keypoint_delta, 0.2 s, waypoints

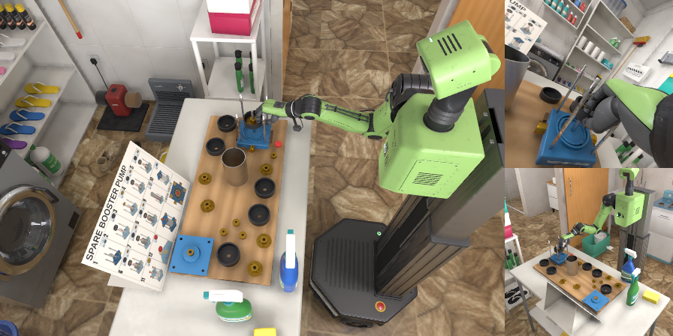R -30 1038 878, -42 90 14, -81 -44 39, 3, tips 15 38 124, 23 56 125, 7 56 125, -10 43 55. Base. Camera 1169, -6 84 54, 100 7 0

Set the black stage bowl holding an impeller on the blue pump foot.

R502532498493497507501500505t500511496i499495499m499497499r500499501 B500500500
